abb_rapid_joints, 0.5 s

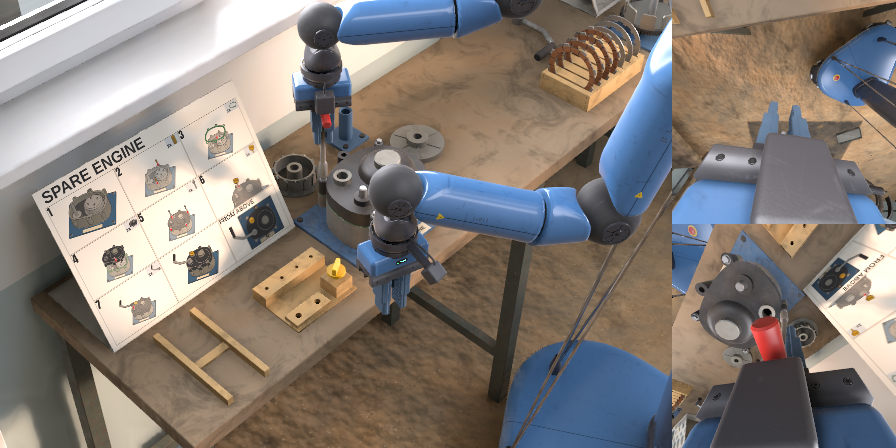R joints -23 47 43 0 -90 -90, 637 24 209, 0 0 -100, 92 39 0, 10. L joints 21 6 104 0 -110 -69, 441 355 187, 0 0 -100, -74 -67 0, 19. Torso joints 830. Base. Camera 245 1430 1402, 18 -70 -70, -97 -25 0
T_ROB_R: MoveAbsJ [-23.3,46.6,43.0,0.2,-89.8,-89.8], vmax, fine, tool0;
T_ROB_R: g_MoveTo 9.5;
T_ROB_L: MoveAbsJ [21.1,6.1,103.6,-0.1,-109.8,-68.7], vmax, fine, tool0;
T_ROB_L: g_MoveTo 18.5;
Set_torso [830.4];
Set_base [0.0,0.0,0.0];

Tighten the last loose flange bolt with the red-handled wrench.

T_ROB_R: MoveAbsJ [-23.3,45.9,43.5,0.1,-89.4,-131.2], vmax, fine, tool0;
T_ROB_R: g_MoveTo 0.0;
